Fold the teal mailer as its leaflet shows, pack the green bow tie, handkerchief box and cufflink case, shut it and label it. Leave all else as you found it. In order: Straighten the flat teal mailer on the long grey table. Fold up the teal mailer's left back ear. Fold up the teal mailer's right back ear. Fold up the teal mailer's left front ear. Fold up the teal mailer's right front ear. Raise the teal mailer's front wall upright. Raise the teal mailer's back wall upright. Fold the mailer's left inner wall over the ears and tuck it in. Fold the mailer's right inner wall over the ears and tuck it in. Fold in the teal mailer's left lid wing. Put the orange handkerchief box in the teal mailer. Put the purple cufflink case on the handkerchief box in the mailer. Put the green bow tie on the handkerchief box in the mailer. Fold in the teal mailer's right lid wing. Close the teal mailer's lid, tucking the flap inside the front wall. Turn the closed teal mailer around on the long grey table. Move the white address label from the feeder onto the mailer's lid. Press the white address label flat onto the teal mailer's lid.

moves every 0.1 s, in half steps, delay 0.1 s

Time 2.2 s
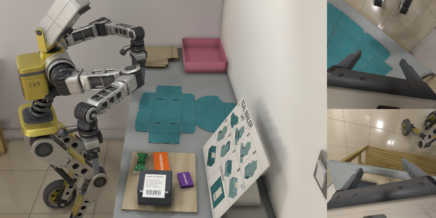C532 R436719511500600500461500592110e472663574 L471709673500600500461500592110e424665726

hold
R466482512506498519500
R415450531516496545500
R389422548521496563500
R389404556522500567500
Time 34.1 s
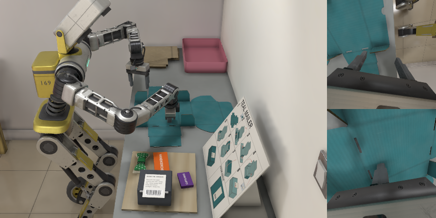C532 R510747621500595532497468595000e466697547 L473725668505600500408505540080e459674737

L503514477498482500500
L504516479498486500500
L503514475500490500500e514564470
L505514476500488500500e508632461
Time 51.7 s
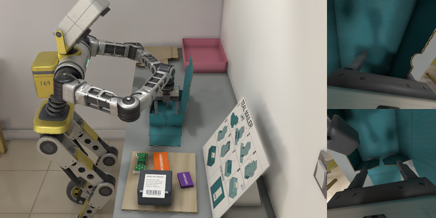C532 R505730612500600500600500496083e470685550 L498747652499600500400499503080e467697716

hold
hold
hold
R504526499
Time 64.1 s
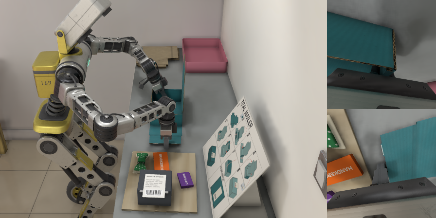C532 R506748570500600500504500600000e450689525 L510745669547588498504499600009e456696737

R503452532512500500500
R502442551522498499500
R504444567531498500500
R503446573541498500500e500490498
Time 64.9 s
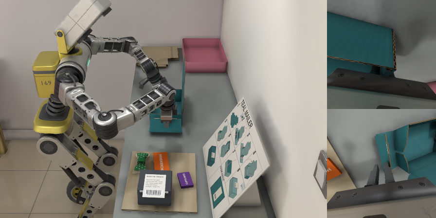C532 R506729590502593536504464593023e450686525 L510745669547588498505499600009e456696737

R505504583513504493500 L499512496498498500510
R505514583502510479500 L499512496498498500504
R503516573495516466500
R501510545495512475500
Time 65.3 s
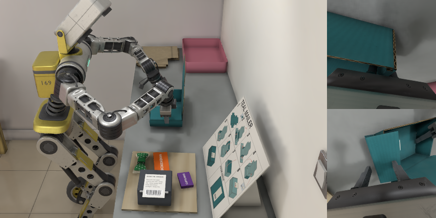C532 R507729606510589545504455589060e454689528 L510745669546589498504500600019e456696737

hold
L502510498
R502502500500500500500
hold
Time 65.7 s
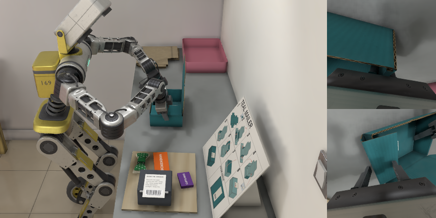C532 R507729612522588542504456590060e455689529 L509745669546589498504500600013e456696737

R502504500
hold
hold
hold
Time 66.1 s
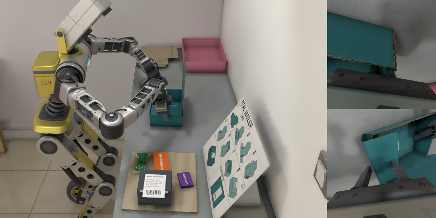C532 R507730612523588542503456590060e455689529 L510745669546589498504500600013e456696737

R502516512477506486500
R505530523455510473497
R505534523446510468500
R504534511445508471496
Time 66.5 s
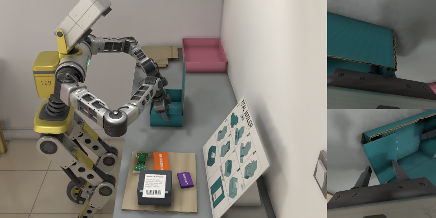C532 R507732613529590532503466594060e459689534 L510745669546589498504500600013e456696736

R504534501453504479500
R505536493463500491491
R505538487473500499500
R503536487482500502495
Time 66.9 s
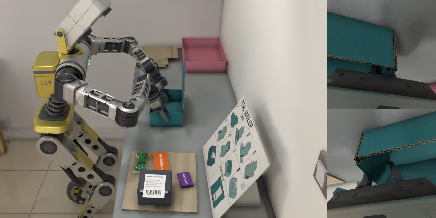C532 R508739615547588495504503600044e468689547 L510745669546589498504500600013e456696736

R501524485490500500500
R501514484496500501461
R501506484502500502500
R500506500506500501500
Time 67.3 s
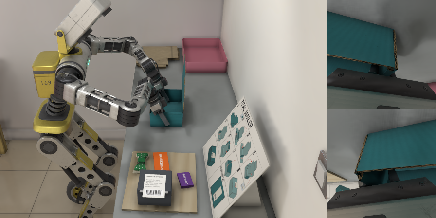C532 R508744613547587487504512599030e468690548 L510745669546589498504500600013e456696736

R499512496500502500500
R501512496498502500500 L499512496
R501508496500502500500 L499512496500500498500
R502506498502502500500
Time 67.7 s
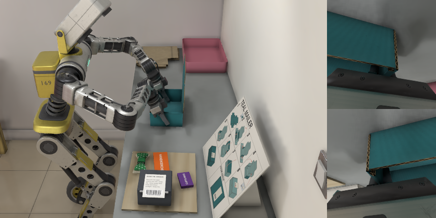C532 R508744612547588497503501600008e466691544 L510745669546589498504500600013e456696736

hold
hold
R502516498502500498509
R502526498501500496500
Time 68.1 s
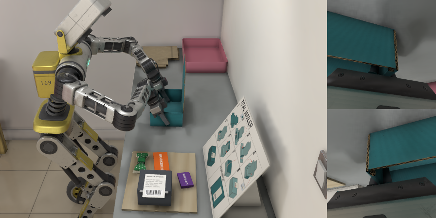C532 R508744612547588498504500600008e466691543 L510745669547588498503500600013e456696736

R501536496500500492500
R499544496499500494509
R499546494495500497500
R500542490491500498500
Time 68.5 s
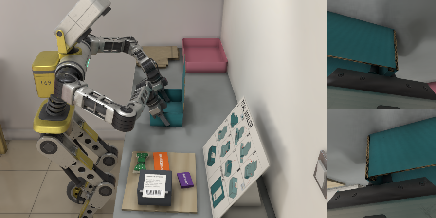C532 R509745612550586497504500600010e465692543 L510745669547588498503500600013e456696736

hold
R500540490493500497510
R500540490493500497503
R500538492495500495497
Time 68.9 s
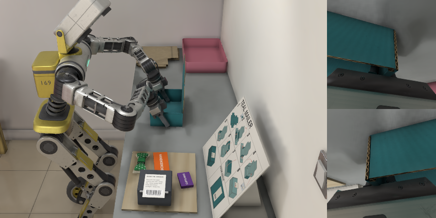C532 R508745612549587496504503600018e466692544 L510745669547588498503500600013e456696736

hold
hold
R501538494496500493497
hold
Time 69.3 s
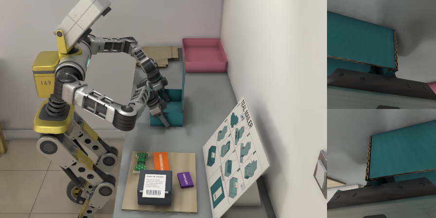C532 R508745612549587495504504600016e466691544 L510745669547588498503500600013e456696736

R501538494499500494500
hold
hold
hold
R502526498502502498500 L504506499500502498511
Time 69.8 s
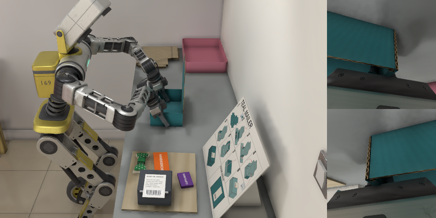C532 R508745612548587495504503600013e466691544 L510745669547588498503500600013e456696736

R502518502507502503486 L505494503
R505514503 L491452504e499472513
L475408505498498498538e499452516
L469398510491490504500
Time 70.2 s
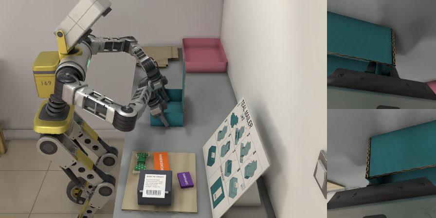C532 R508746612545589498505501600009e466692544 L510744670546589498504500600024e456694737

L475418519481476508500
L490446531470462512500
L500466539461450516500
L505478542457444519500
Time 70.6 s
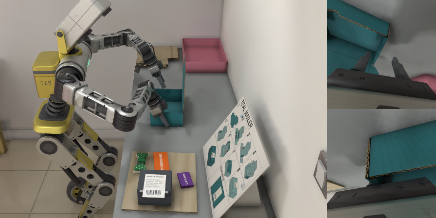C532 R508746612545589498504501600009e466692544 L504723674544590494488513598062e453687743

L507480542457442519500
L506480540457444519500
L508478539457444519500e462494532
L512480538457444517500
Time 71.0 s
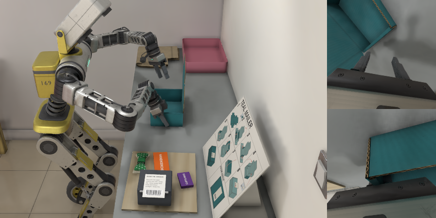C532 R508746612545589497504501600009e466692544 L505719682537591483451535580062e445688750

L518480535457444517500
L523482532457444519500
L530482528457444519500
L537484523457444517500
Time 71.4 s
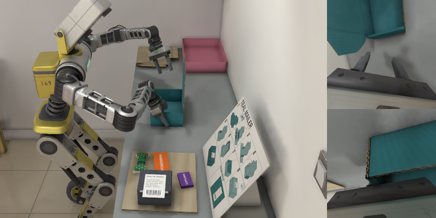C532 R508746612545589497504501600009e466692544 L508714690535588467417545533062e438687755

L543484520459444517500
L549486518459444519500
L552486516457442519500
L560488512457442517500
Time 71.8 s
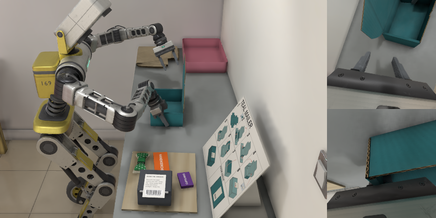C532 R508746612545589497504501600009e466692544 L515710694539581457408538488062e437689756

L566490505457444517500
L576498492461448516500
L578504482466454515500e539508469
L554504476477468509500e532502475
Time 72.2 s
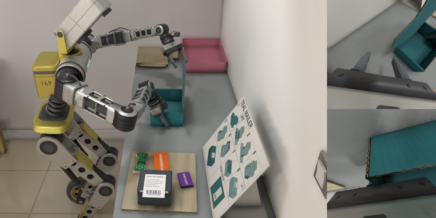C532 R508746612545589497504501600009e466692544 L528707696548572450419514443062e441691752

L523502473489484504500
L493502469496494501500
L476502462
L457502462498508498500
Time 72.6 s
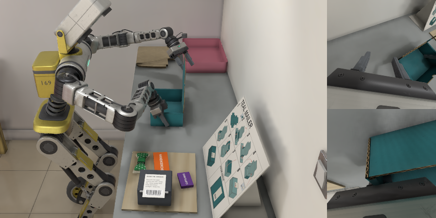C532 R508746612545589497505501600009e466691544 L537708690554568450432500426062e445692749

L447506454495520497500
L456508448491536494500
L473504446486550491500
L488502441481562490500
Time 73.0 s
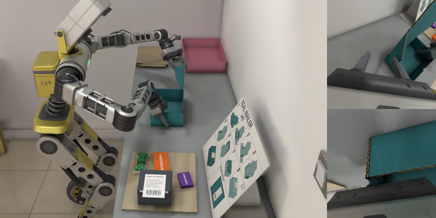C532 R508746612545589497506500600009e466692544 L527708682549564441423500436062e442694751

L497502435478568490500
L505502436476570493500
L507502437476568495500
L507500433483552495500
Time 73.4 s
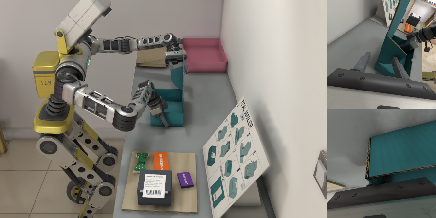C532 R508746612545589497505501600009e466692544 L526708670518551416402499478062e451700740

L505500434489532496460
L503500456496514499460
L503502485498504500466
R502512502501498496500
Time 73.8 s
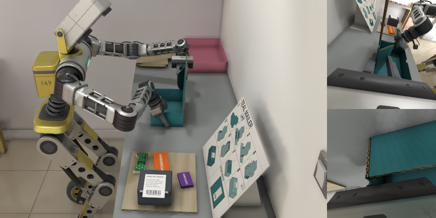C532 R508746612545589497506500600009e466692544 L527708659496542410400500505029e461700726

L502502500500498500500
L502502498500498500497
hold
hold
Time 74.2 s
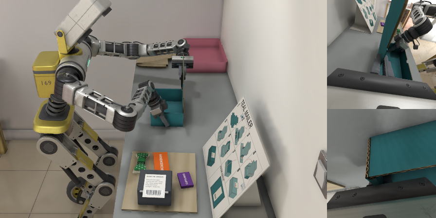C532 R508746612545589498504500600009e466692544 L527708658496542409400500505007e461700726

hold
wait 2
L502502498500500502505
hold
L502502498500498500497
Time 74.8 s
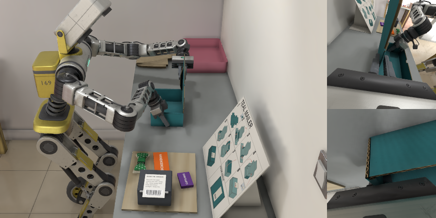C532 R508746612545589498504500600009e466692544 L527708658495542409400500505012e462700726

hold
hold
hold
R502506502501500496515
R500492502
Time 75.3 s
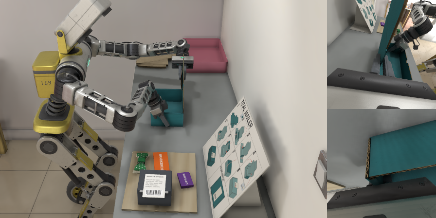C532 R508746612545589498505500600009e466692544 L527708658496542409400500505009e461700726

R486446501
R471402500501500496540
R472400494502504500540
R480428482503512505526
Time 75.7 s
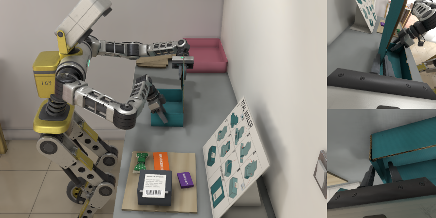C532 R505735612546589498505500600054e466687542 L527708658496542409400500505009e461700726

R489458455508530517500
R495482427512546526500
R499494408515556532500
R499498398518562535500
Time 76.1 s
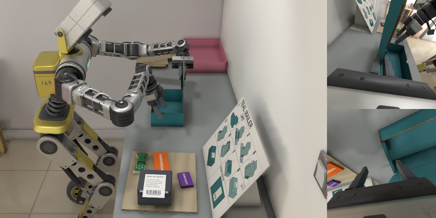C532 R502725603536593494525496597080e463682537 L527708658496542409400500505009e461700726

R498498392518564535500
R497498388517566531500
R496500382513568524500
R496502374510568516500
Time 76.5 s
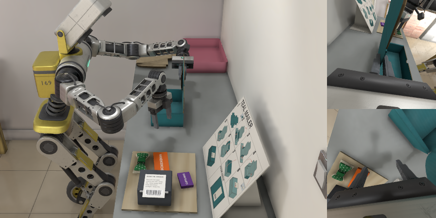C532 R502724580509600497567496574080e453682527 L527708658496542409400500505009e461700726

R495504370506568509500
R494506373503566504500
R494512383500558500500
R496520401498548500500
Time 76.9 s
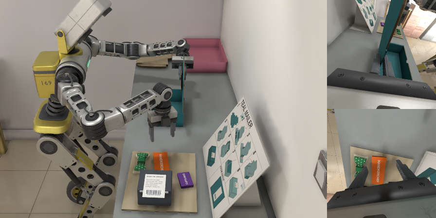C532 R501725553500600501595500532080e440681517 L527708658496542409400500505009e461700726

R497540435498532500500
R500554469498514498500
R500542490498504500500
R500516498500500500500
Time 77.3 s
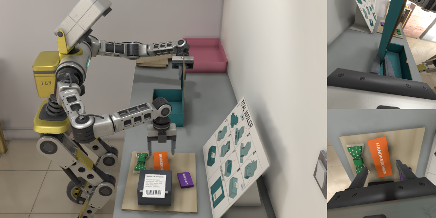C532 R500731539500600500600500507080e433682513 L527708658496542409400500505009e461700726

hold
hold
hold
hold
R498498500
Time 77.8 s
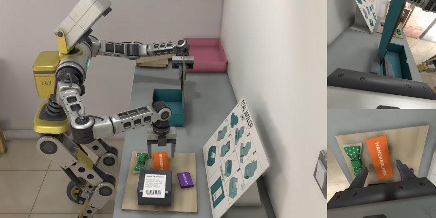C532 R500734538500600500600500507080e432683513 L527708658496542409400500505009e461700726

R496496501
R496494501
hold
hold
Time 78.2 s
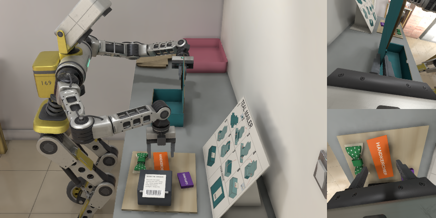C532 R500733538500600500600500507080e432682513 L527708658496542409400500505009e461700726

hold
R502526502e504498501
R503550504
R502556502
R500546500
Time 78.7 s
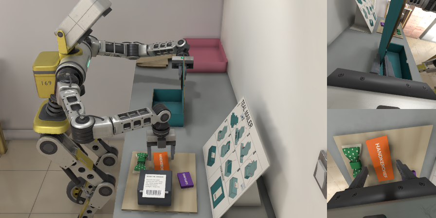C532 R500739539500600500600500507080e432683513 L527708658496542409400500505009e461700726

R500526500
hold
hold
R500500500500500500497
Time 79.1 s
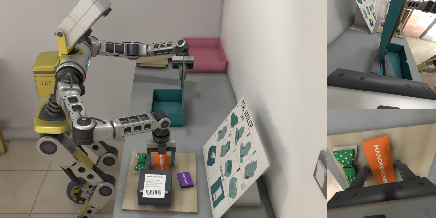C532 R500745538500600500600500507080e432684513 L527708658496542409400500505009e461700726

R500500500500500500496
hold
R500500500500500500497
hold
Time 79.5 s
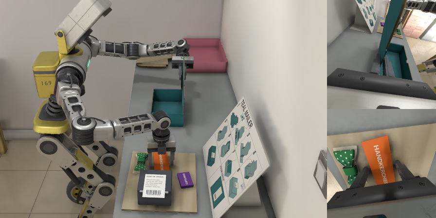C532 R500745538500600500600500507073e432684513 L527708658496542409400500505009e461700726

R500500500500500500497
hold
R500500500500500500497
hold
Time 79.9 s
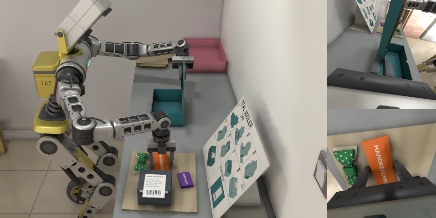C532 R500745538500600500600500507070e432684513 L527708658496542409400500505009e461700726

R500500500500500500497
hold
R502500500500500500497
hold
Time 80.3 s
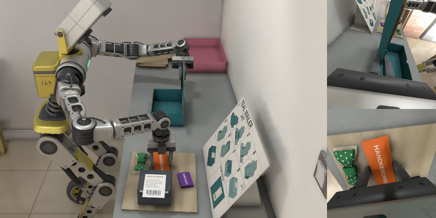C532 R500745538500600500600500507064e432684513 L527708658496542409400500505009e461700726

R500500500500500500497
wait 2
R500500500500500500497
hold
R500500500500500500496
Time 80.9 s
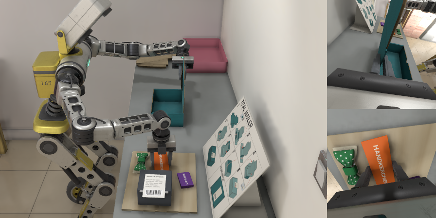C532 R500745538500600500600500507058e432684514 L527708658496542409400500505009e461700726

R500500500500500500509
R500500500500500500509
hold
R500496500
R500476500
R500454500
R500442500
R500444500
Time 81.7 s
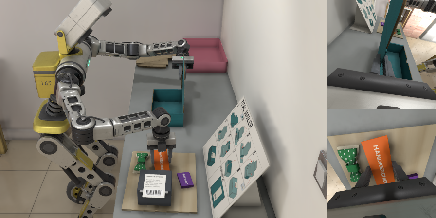C532 R500740538500600500600500507058e432683513 L527708658496542409400500505009e461700726

R500466500
R500488500
hold
hold
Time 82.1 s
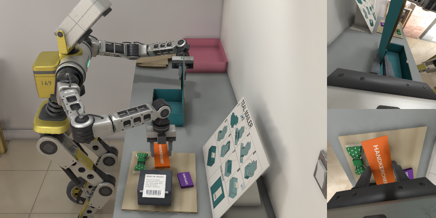C532 R500732538500600500600500507058e432681513 L527708658496542409400500505009e461700726

R501474506
R501448516
R501454543500502500500
R499478574500504500500
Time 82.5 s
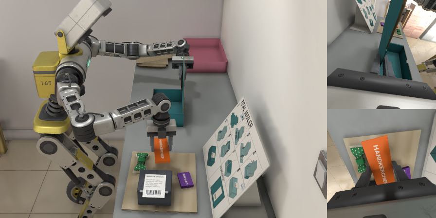C532 R500725541500600500600500507058e433680514 L527708658496542409400500505009e461700726

R501492602500506500500
R501498620500508500500
R502500628500508500500e563500540
R502500628500506500500
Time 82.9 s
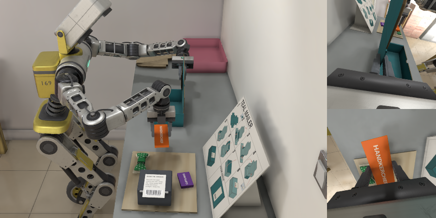C532 R500724563500600500600500502058e442681518 L527708658496542409400500505009e461700726

R506500627502504500500
R508502627502504502500
R508500629
R508500629500504500500
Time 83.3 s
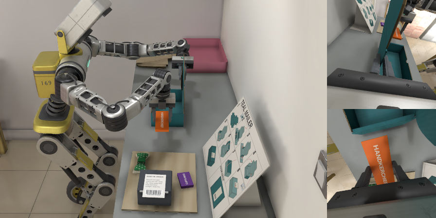C532 R501724591499600500600501499058e458682531 L527708658496542409400500505009e461700726

R510500627
R510500627
R510500629502502498500
R510500625
